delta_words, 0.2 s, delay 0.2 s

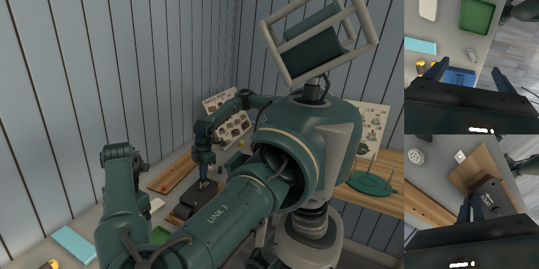R 9 562 797, 0 100 -1, 55 -1 -84, 8. L -173 466 426, 1 100 0, 85 0 -53, 99. Base. Camera 1494, 0 43 90, 100 -1 0

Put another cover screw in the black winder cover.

R down 6 cw 12 close 8 L right 0
